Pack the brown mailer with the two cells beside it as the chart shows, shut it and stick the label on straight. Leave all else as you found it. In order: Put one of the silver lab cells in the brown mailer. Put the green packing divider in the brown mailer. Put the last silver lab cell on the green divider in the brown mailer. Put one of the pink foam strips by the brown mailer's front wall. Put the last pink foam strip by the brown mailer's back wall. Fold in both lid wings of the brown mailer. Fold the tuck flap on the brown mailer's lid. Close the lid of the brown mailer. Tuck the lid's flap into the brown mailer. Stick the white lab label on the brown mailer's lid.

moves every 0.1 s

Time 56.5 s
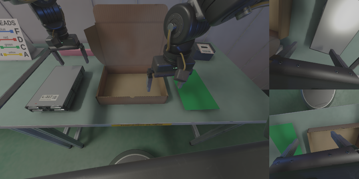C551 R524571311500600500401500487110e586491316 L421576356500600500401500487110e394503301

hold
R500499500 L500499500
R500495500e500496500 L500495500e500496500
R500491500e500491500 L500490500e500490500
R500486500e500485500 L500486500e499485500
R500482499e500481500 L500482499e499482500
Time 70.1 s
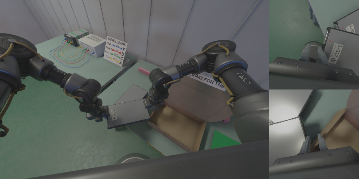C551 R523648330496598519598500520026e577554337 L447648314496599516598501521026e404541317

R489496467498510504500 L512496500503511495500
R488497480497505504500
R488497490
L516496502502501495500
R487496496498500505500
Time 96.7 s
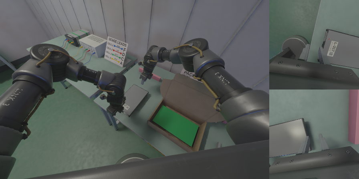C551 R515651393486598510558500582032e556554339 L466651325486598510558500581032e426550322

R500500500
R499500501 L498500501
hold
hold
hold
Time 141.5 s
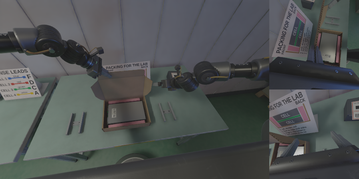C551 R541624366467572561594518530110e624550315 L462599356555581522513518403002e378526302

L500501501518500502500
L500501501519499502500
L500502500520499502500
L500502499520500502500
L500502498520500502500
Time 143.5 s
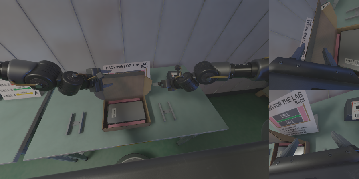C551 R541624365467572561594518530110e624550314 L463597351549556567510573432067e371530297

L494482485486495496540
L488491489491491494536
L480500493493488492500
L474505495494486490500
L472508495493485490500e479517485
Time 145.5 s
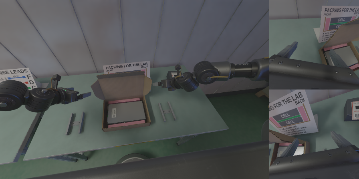C551 R541624366467572561594518530110e624550315 L417617342521568571596497474110e347542270

L481517513493484489500e500508502
L486517514493485490500
L495514513494487492500
L502511509496490494500
L503505504498495497500
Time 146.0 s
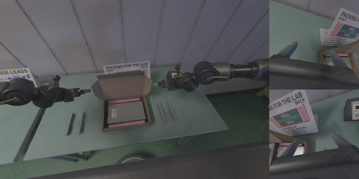C551 R541624366467572561594518530110e624550314 L413624348516572568598481497110e349545273

L501502501
hold
hold
R499500501500501500500 L500500500500499501500
R497500506500504497500 L502500506499496504500
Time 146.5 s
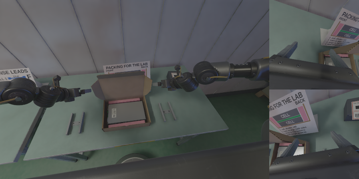C551 R541624366468572561594517529110e624550315 L413624348514572568598482498110e350545275

R495499511500506493500 L504499512499494507500
R493498514501508491500e459481530 L504498516499492508500
R492499514501508491500 L504499515499492508500
R488499507501506494500 L509498510499494506500
R484499500501504497500 L516498504499496503500
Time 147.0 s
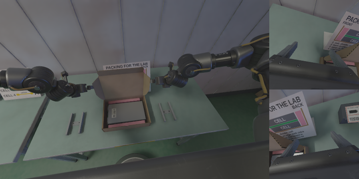C551 R537623371483574565598506519110e607543327 L416623354499574567599493509110e362539290

R482500496500503499500 L520499501500497501500
R482500496500503499500 L520500501500497501500
R483501497 L517501502
R484502497 L515501502
R487501495 L513501499e516494511
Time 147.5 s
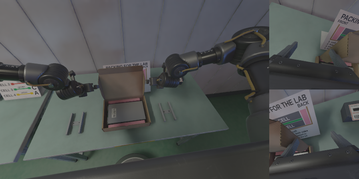C551 R528623369486574566599505516110e594541333 L424623354496574567599494512110e373537300

R491501491 L512501495
R496501484498500500500 L509501487498500499500
R498503476496500500500 L507503478497500498500
R500507470494499500500e490494503 L506507471495501498500
R501511466492499500500 L507511467492501498500
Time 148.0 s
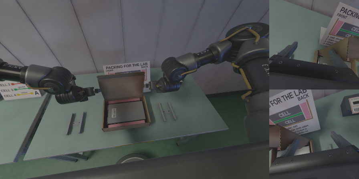C551 R528624359485577563599507515109e589539335 L427624345498576564599492513109e376536303

R502515464489499499500 L507515465489501498500
R503518467487498499500 L507518467487501498500
R502517473486498498500 L506518474486502498500
R502515480486498498500 L504515481486502499500
R500512484487498498500 L503511484487502499500e499498499
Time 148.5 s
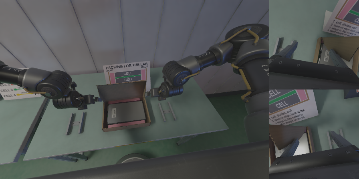C551 R529631345486588545599508515110e589540334 L430631332501588547599491513110e376537302

R501511484487498498500 L503510484487502499500e499497499
R503513482486497496500 L503513482485503500500e503500502
R504516481485496493500 L502517480484504502500
R504517483486495490500 L501518482484505506500
R505515486488495488500 L498515485485506509500
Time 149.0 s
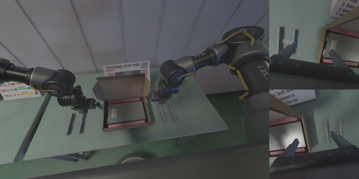C551 R531638337494597523598501520110e588542335 L431638323499597524600499509110e379537305

R505512489492495486500 L498512489488506511500
R505509492495495486500 L498509491491505513500
R503506494498496488500 L499506493495503512500
R502503496499498491500 L499503495497502509500
R501502498500499494500 L499502498
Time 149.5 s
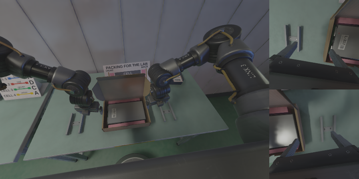C551 R532642334512598517595483526110e573542338 L430642320483598513599517501110e393537313

hold
hold
hold
hold
hold
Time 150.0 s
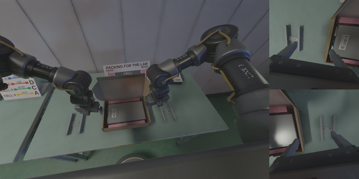C551 R533642334514598517595482526110e571542338 L430642320483598513598517501110e394537313

hold
R500500499 L501500499
hold
hold
hold
R520499503505501504500 L480499497506499499500
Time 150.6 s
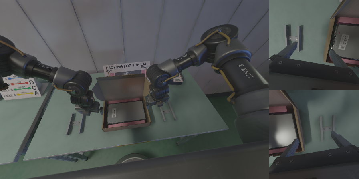C551 R533642334513598518595482526110e571542338 L430642319483598513599517501110e394537313

R538496507510501507500e553496490 L461496497512498497500
R539490516514502509500 L458490505515498495500e438505464
R526484526515502510500 L468484518517498494500e442507461
R510479536515502510500 L479480532518498494500e457504467
R501477544515502510500 L487477543518497494500e470499474
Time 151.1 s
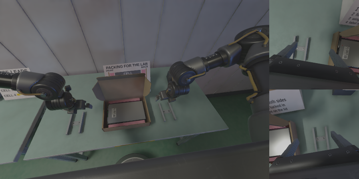C551 R546635347498592540598493520110e597540332 L414635328490591539599507508110e370539298

R496475548516503510500 L492475548517497494500e477498478
R496475548516503510500 L493473547517498495500e479500478
R495473547516502510500 L493473546518498495500e482503481
R495474543515502510500 L493474542518498495500
R496483528510501507500 L495482528512498496500
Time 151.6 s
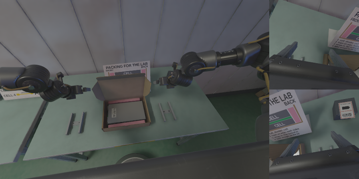C551 R544622369487577562599505515110e609540326 L410622350496577563599495513110e360539288

R499493512
R499499502
hold
hold
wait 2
R499500499
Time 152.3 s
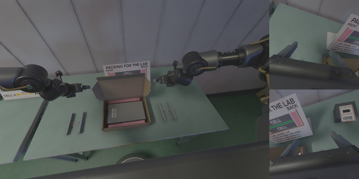C551 R544621370485576564599506516110e611541324 L410622351496576565599493513110e358540286

hold
hold
R500500500
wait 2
R491499508501500500500 L507499510501500500500
R482498515502500500500 L514498520502500501500
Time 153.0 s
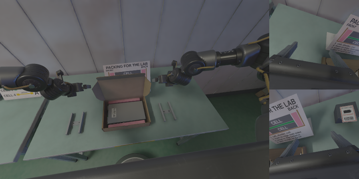C551 R541621372485575564599506516110e610541326 L411621354496575566599493513110e359540288

R476499514502500500500 L519499521
R476500508 L521500514501500500500
R480500500 L520500505
R485499495 L516499498
R488499492 L513499496
